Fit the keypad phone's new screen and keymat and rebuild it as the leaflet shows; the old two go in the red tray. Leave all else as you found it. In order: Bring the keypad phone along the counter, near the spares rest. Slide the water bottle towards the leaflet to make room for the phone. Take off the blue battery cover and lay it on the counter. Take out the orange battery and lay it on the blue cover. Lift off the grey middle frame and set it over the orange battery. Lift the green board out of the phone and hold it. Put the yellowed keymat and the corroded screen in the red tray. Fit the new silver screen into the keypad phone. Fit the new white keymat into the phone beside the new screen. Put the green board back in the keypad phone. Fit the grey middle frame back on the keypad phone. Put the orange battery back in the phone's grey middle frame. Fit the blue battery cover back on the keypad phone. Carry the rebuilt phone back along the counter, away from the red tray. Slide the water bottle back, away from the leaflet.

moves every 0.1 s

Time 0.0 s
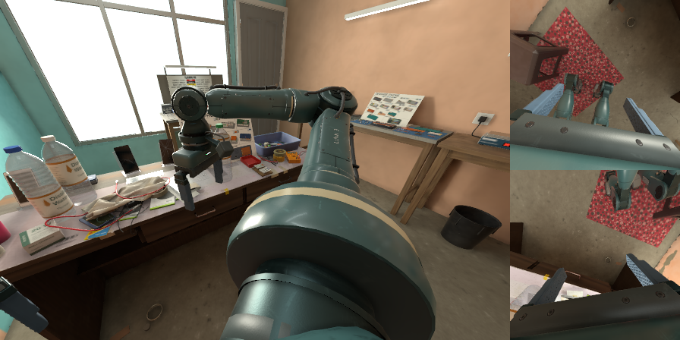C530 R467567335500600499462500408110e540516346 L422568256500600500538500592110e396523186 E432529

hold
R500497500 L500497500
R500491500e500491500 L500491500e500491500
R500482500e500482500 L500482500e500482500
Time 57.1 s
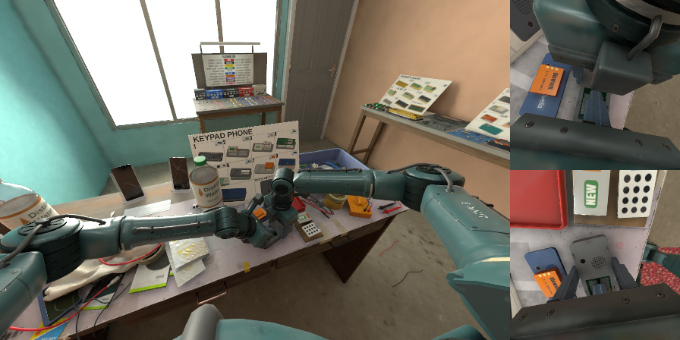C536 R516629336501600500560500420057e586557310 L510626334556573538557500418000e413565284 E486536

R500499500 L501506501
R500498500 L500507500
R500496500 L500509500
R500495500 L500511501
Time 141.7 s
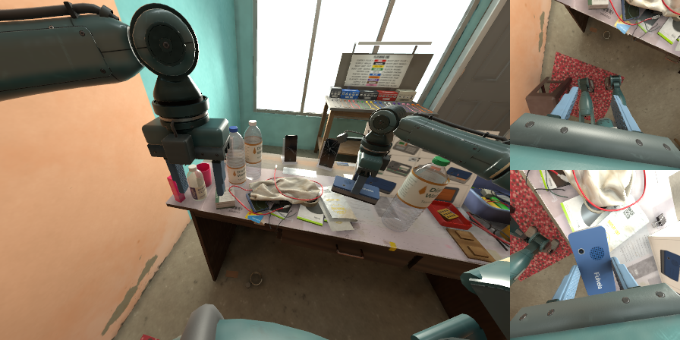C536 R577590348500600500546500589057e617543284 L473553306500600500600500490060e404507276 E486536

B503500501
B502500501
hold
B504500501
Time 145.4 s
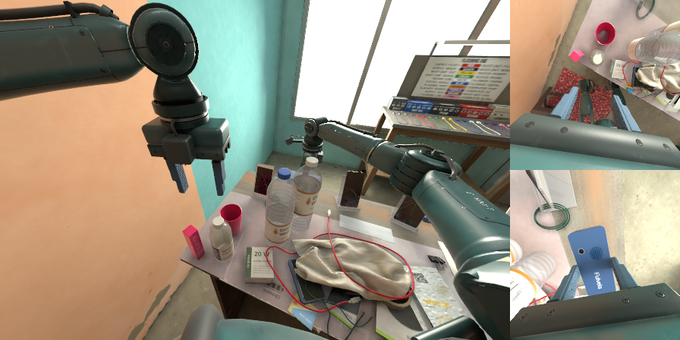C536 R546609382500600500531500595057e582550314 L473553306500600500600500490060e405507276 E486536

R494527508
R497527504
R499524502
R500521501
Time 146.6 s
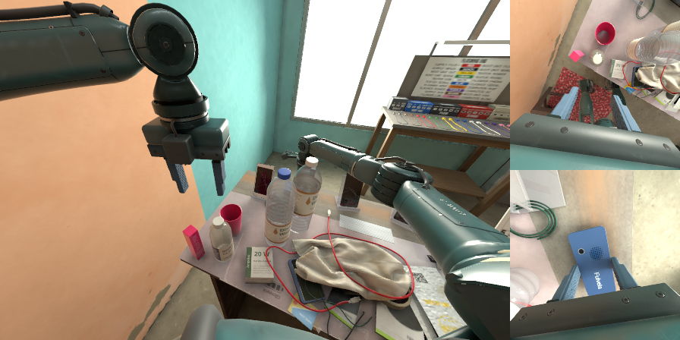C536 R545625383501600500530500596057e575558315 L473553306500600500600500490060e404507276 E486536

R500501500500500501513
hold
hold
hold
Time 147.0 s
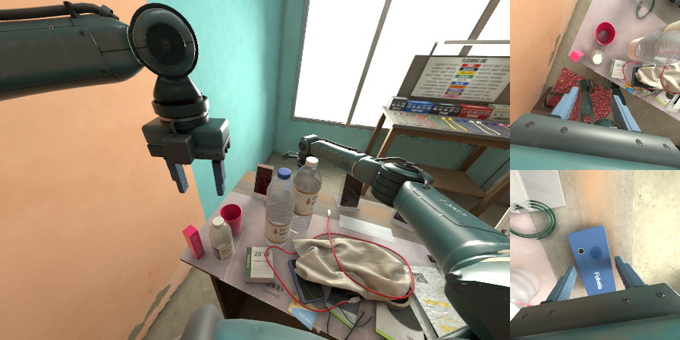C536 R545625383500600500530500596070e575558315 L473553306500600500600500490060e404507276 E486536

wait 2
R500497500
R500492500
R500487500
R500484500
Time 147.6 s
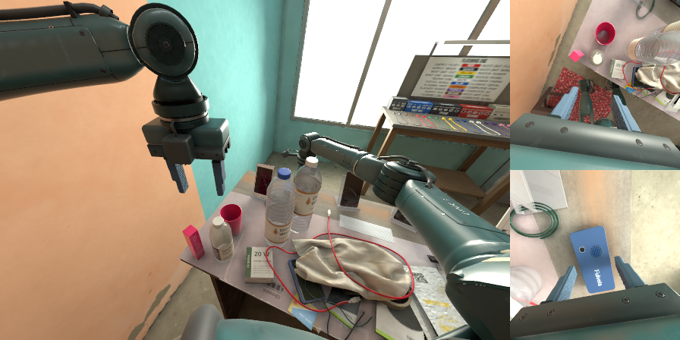C536 R544622383500600500530500596070e576557315 L473553306500600500600500490060e404507276 E486536

R501480499
R503474497e510487499
R508471491500502500500e519485496
R516472481499506500500
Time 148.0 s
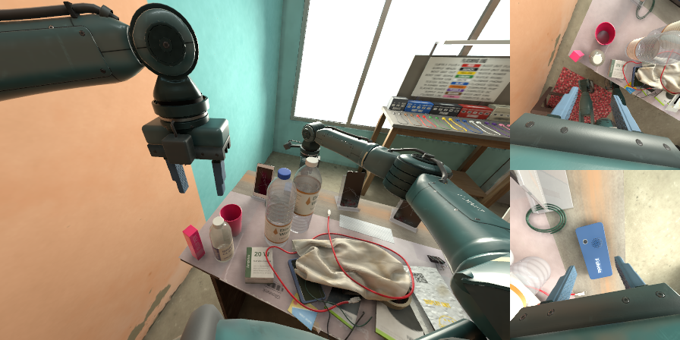C536 R546611382500600500531499595070e581552314 L473553306500600500600500490060e405507276 E486536

R523475473499509500500
R527476468500511500500
R530478464500509500500
R531481462499506500500
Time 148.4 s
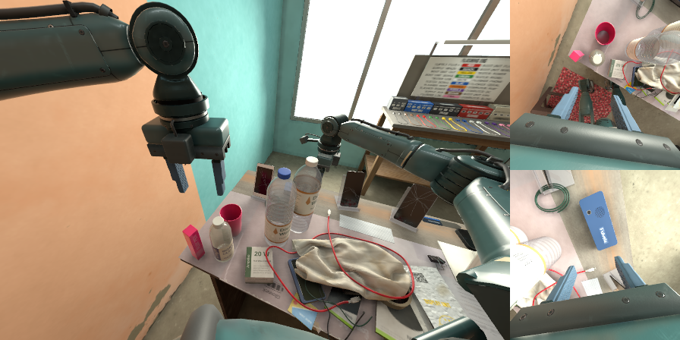C536 R558600368501600501544499590070e599548304 L473552306500600500600500490060e404507276 E486536

R528484465
R523487470
R517490476
R511494484
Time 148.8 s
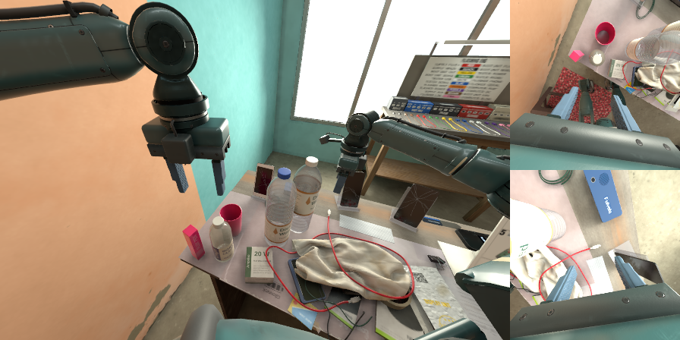C536 R568594355501600501546499589070e611546292 L473552306500600500600500490060e404507276 E486536

R507497491
hold
hold
hold
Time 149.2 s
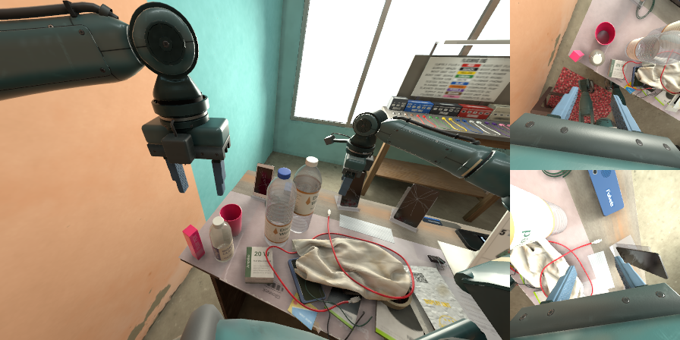C536 R570593353501600500546500589070e613545290 L473552306500600500600500490060e404507276 E486536

hold
hold
hold
hold
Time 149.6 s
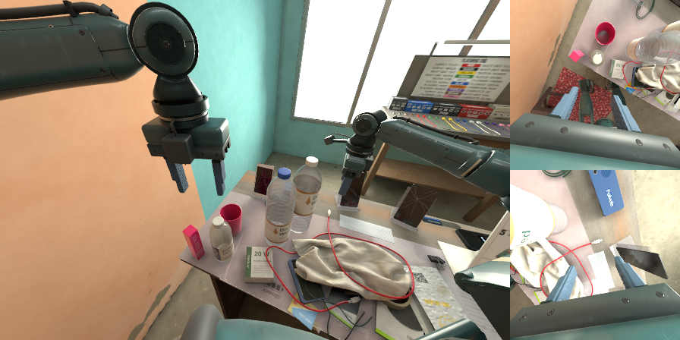C536 R570594353501600500546500589070e613545290 L473552306500600500600500490060e404507276 E486536

hold
hold
hold
hold
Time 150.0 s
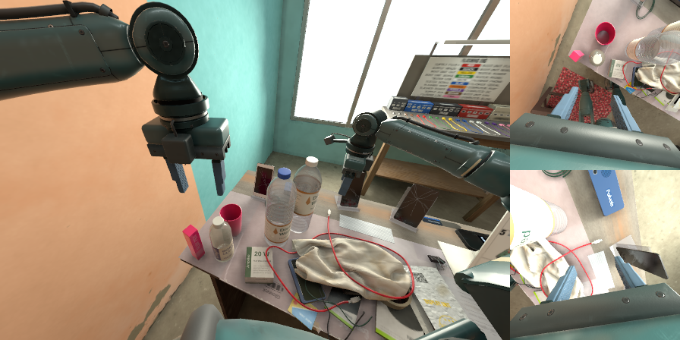C536 R570594353501600500546500589070e613545290 L473552306500600500600500490060e404507276 E486536

done
